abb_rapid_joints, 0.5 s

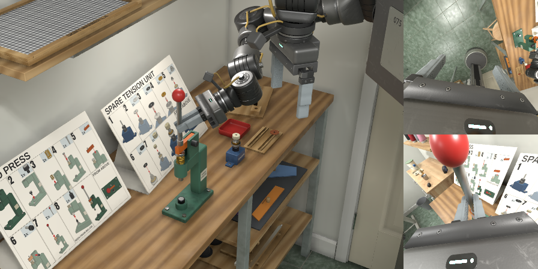R joints 65 38 -87 108 -6 -70 -86, 673 -192 296, 91 0 -42, 0 -100 0, 13. L joints 141 8 -144 63 -84 63 122, 578 261 617, 0 0 -100, 0 -100 0, 110. Torso joints 930. Camera 1035 1192 1189, -25 -80 -54, -96 29 0
T_ROB_R: MoveAbsJ [65.3,38.3,-87.1,108.3,-6.4,-70.2,-86.2], vmax, fine, tool0;
T_ROB_R: g_MoveTo 13.2;
T_ROB_L: MoveAbsJ [141.4,8.2,-144.4,63.2,-84.2,62.9,121.9], vmax, fine, tool0;
T_ROB_L: g_MoveTo 110.0;
Set_torso [930.5];

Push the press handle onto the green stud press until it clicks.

T_ROB_R: MoveAbsJ [65.9,38.3,-88.5,108.1,-4.8,-70.3,-86.8], vmax, fine, tool0;
T_ROB_R: g_MoveTo 25.1;
T_ROB_L: MoveAbsJ [141.3,8.2,-144.3,63.2,-84.2,62.8,122.0], vmax, fine, tool0;
